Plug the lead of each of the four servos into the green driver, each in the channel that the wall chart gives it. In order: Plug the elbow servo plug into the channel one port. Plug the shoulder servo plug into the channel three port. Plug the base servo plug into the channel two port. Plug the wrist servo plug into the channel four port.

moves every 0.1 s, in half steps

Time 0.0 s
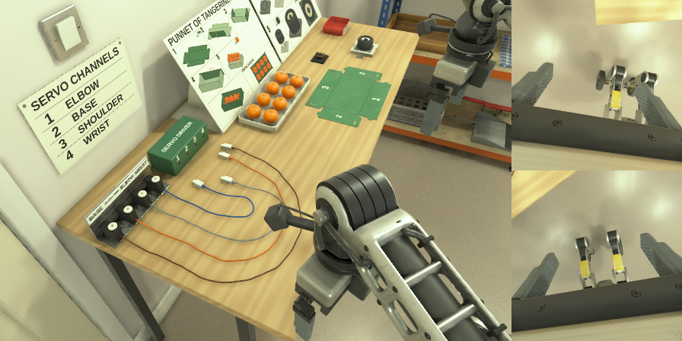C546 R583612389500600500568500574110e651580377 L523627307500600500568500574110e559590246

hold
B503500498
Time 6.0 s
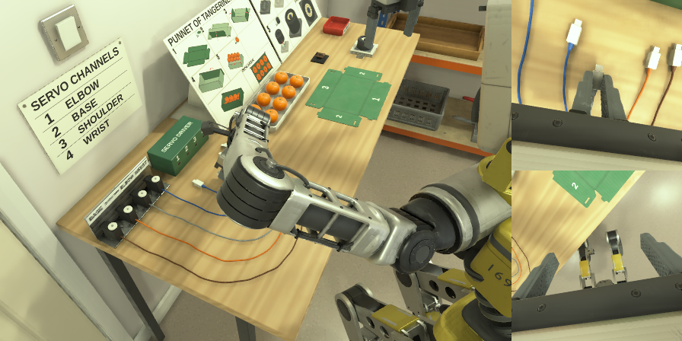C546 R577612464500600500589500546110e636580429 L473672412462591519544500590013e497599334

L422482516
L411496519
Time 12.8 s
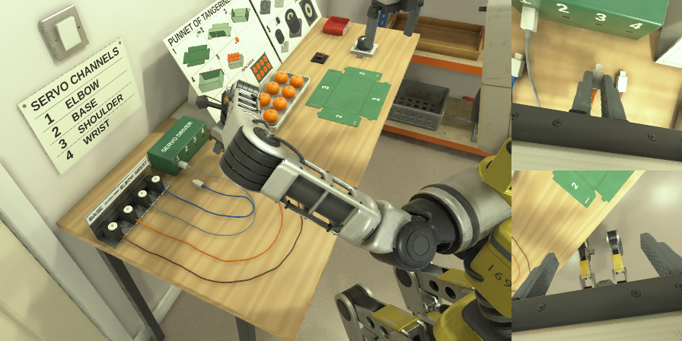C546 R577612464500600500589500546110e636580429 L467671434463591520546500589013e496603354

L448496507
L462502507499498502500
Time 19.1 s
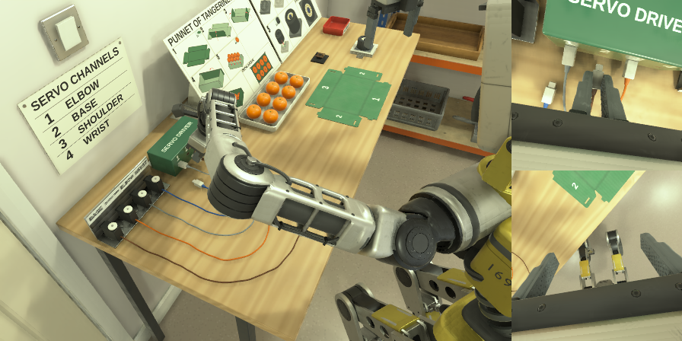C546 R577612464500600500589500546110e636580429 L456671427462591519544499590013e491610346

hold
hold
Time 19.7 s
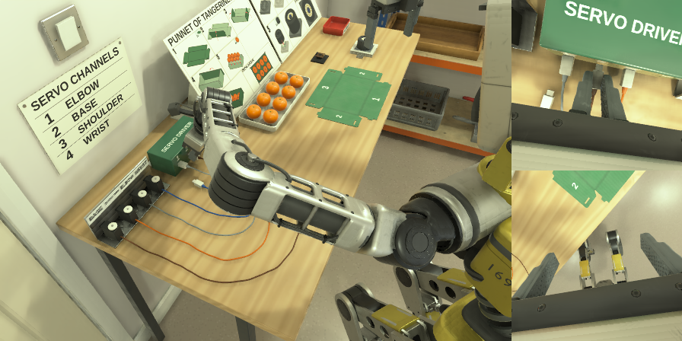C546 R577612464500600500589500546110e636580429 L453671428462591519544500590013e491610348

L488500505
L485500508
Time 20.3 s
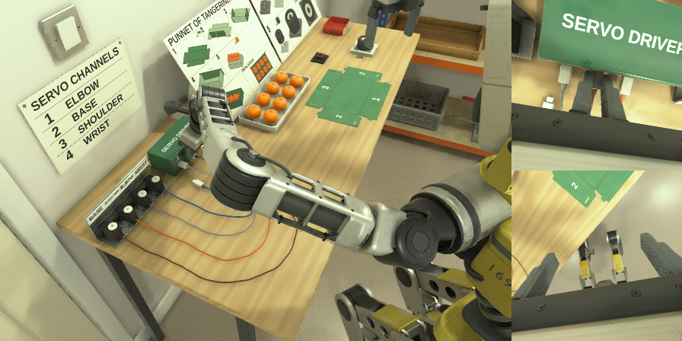C546 R577612464500600500589500546110e636580429 L451671429463591518545500589013e491611351

L496500501
L502500499
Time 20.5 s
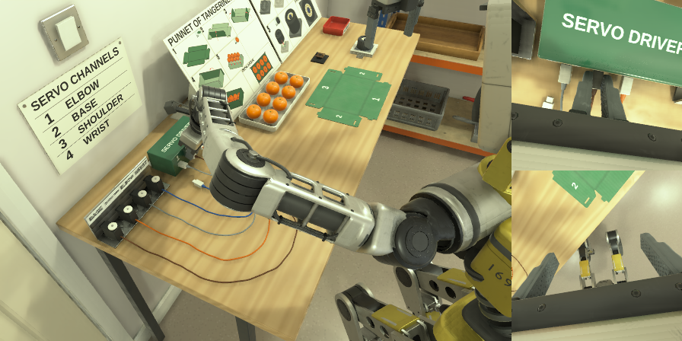C546 R577612464500600500589500546110e636580429 L451671429462591519545500589013e491611350

hold
L502500499
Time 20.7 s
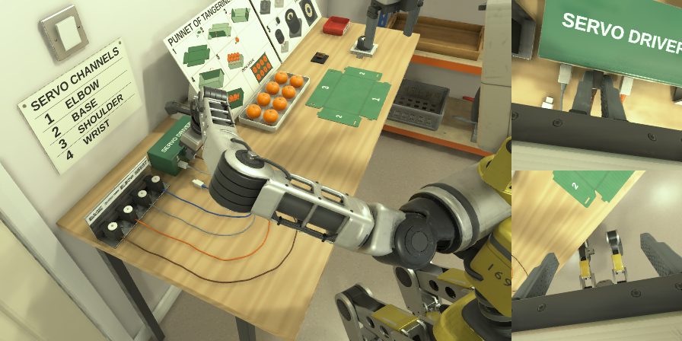C546 R577612464500600500589500546110e636580429 L451671429462590519545500589013e491611350

hold
hold
L502500499499500498515
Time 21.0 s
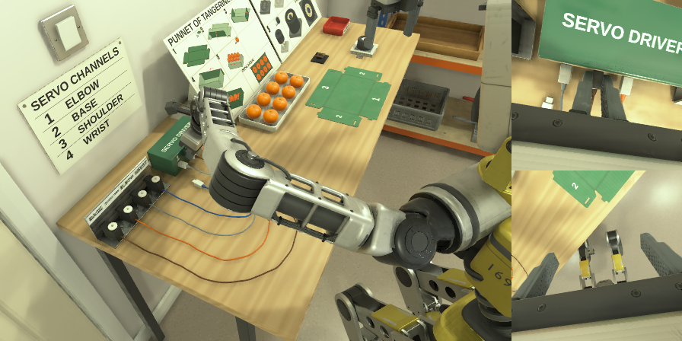C546 R577612464500600500589500546110e636580429 L451671429462590519545500589013e491611350

hold
L502500499500500500500
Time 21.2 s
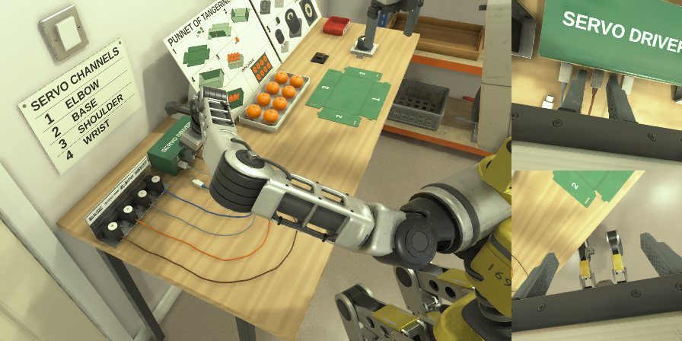C546 R577612464500600500589500546110e636580429 L452671429462591519545500589028e491611350

hold
L503490497
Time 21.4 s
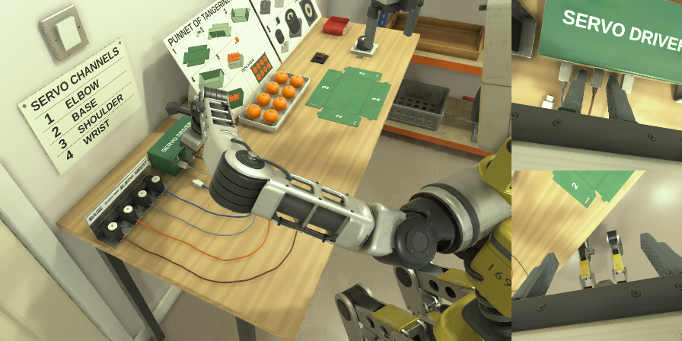C546 R577612464500600500589500546110e636580429 L452671429462591519545500589028e491611350

L509470490
L517464472500502500500
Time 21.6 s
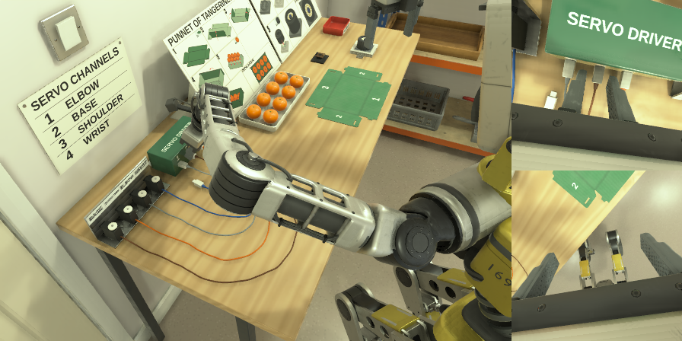C546 R577612464500600500589500546110e636580429 L453669428462591519545500589028e491610348

L523474444500508500500
L527490425500512500500
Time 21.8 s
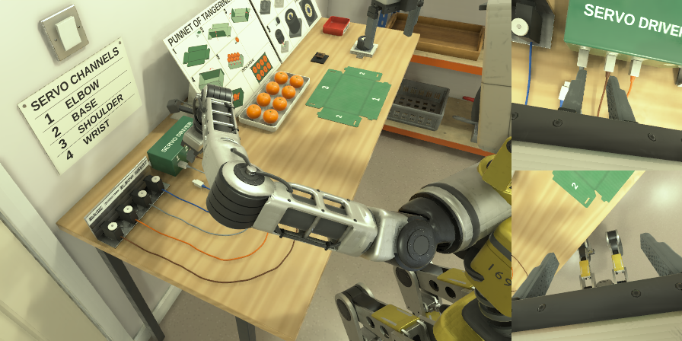C546 R577612464500600500589500546110e636580429 L456665420463590521548500588028e491609341

L527502418500512500500e491540403
L523516432498512499500e492550421
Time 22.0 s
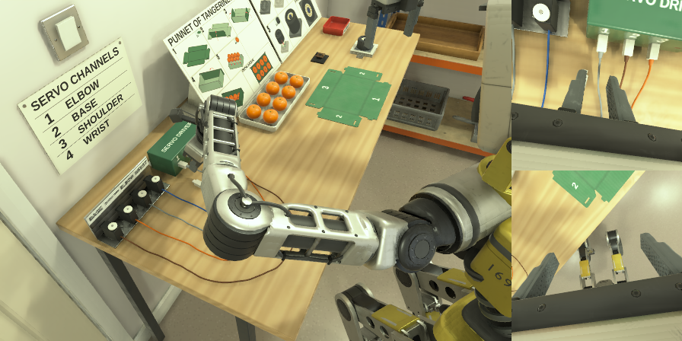C546 R577612464500600500589500546110e636580429 L458665414463590522551500586028e490613330

L516526453499510498500e493550446
L510524474e497532470
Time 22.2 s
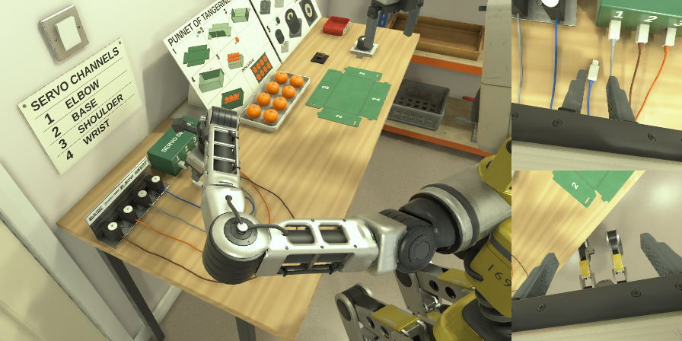C546 R577612464500600500589500546110e636580429 L460669408465591524555499584028e489619324

L505512491500502500500
L501504498
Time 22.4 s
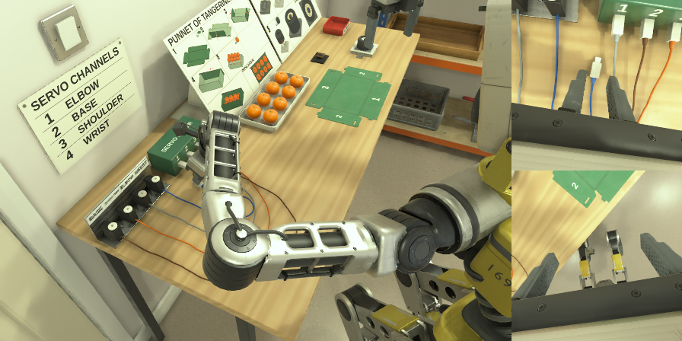C546 R577612464500600500589500546110e636580429 L461670407465590524555500583028e489621322

hold
hold
hold
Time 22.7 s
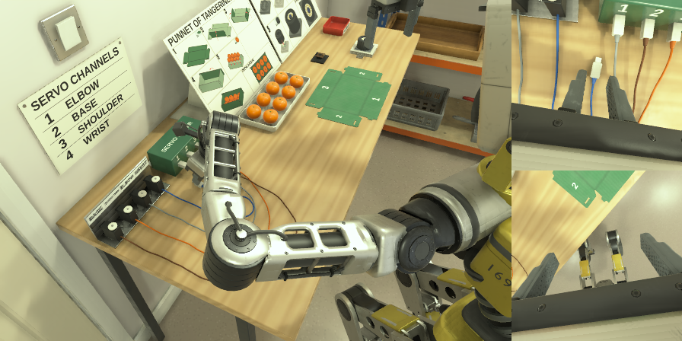C546 R577612464500600500589500546110e636580429 L460670407465591524555500583028e489621322

L494518505
L488536507
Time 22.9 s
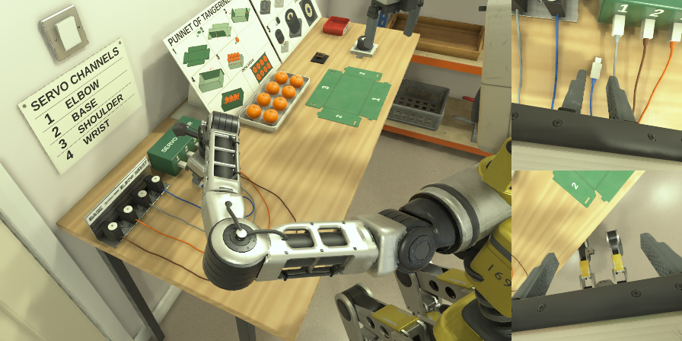C546 R577612464500600500589500546110e636580429 L460671407465591524555500583028e489621323

L488538507
L490530505
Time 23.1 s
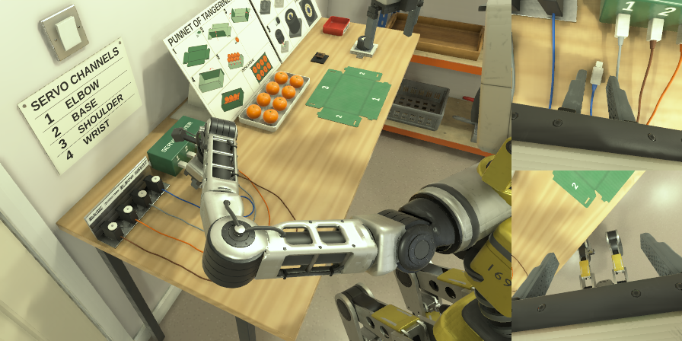C546 R577612464500600500589500546110e636580429 L459675408465591524555500583028e489621324

L494516505
L498506501
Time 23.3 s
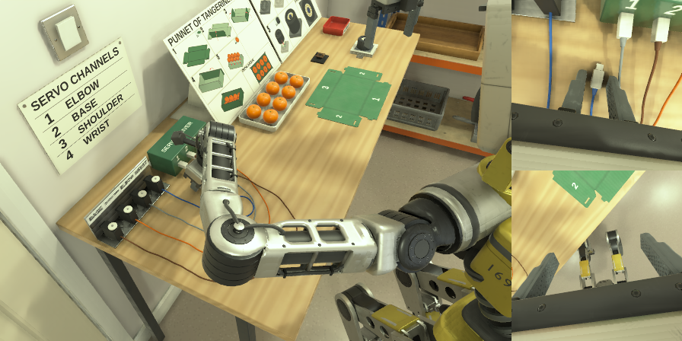C546 R577612464500600500589500546110e636580429 L458677408465591524555500583028e489621325

hold
hold
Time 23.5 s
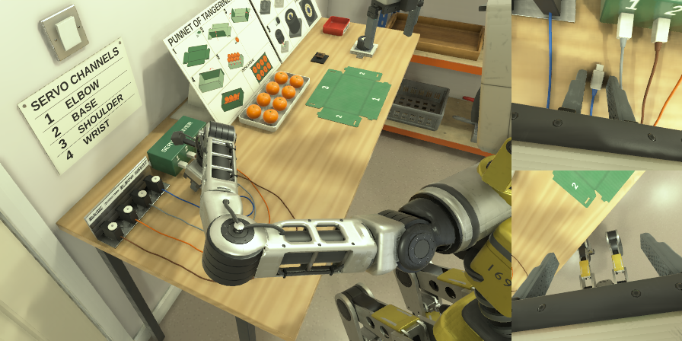C546 R577612464500600500589500546110e636580429 L458678408465591524555500583028e489621325

L500500500498500499472
hold
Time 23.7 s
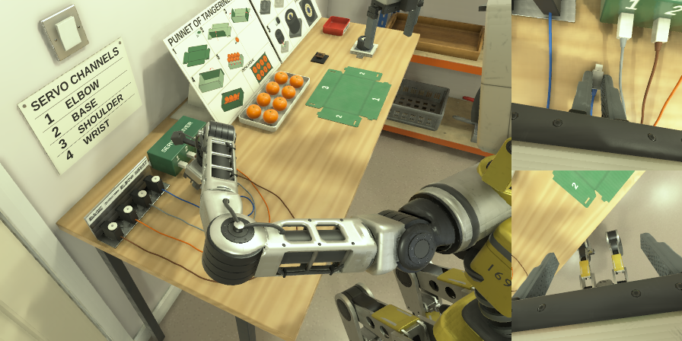C546 R577612464500600500589500546110e636580429 L458678408465591523555500583013e489621325

L500500500500500500500
hold
